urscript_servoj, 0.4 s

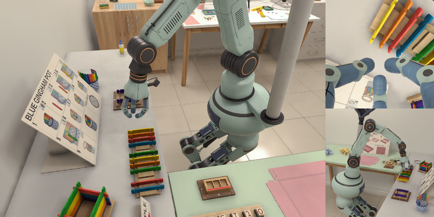R joints -16 10 110 -5 39 -67, 450 124 136, 19 4 -98, 6 100 6, 16, tips 0 -16 147, 14 8 146, -13 8 146. Torso joints 191. Base. Camera 481 720 674, -18 -73 -66, -97 23 1
servoj([-0.2718, 0.1709, 1.9178, -0.0914, 0.6790, -1.1761])
rq_move(227)
set_thumb([0.000, -0.016, 0.147])
set_index([0.014, 0.008, 0.146])
set_middle([-0.013, 0.008, 0.146])
set_torso([0.191])
set_base([0.000, 0.000, 0.0000])

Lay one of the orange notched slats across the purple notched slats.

servoj([-0.3114, 0.3245, 1.8354, -0.0834, 0.8012, -1.1381])
rq_move(226)
